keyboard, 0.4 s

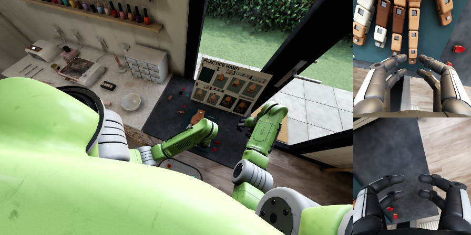R 425 703 251, 0 100 0, 77 0 -63, 25, tips 18 -21 130, 18 20 130, -18 20 131, -18 -20 130. L 141 726 181, 5 100 0, 99 -5 -15, 22, tips 18 20 146, 18 -19 146, -18 -19 147, -18 19 146. Base. Camera 762, 0 90 44, 100 0 0

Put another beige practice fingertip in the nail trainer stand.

R> x1 L> a3 r15 w5 q2
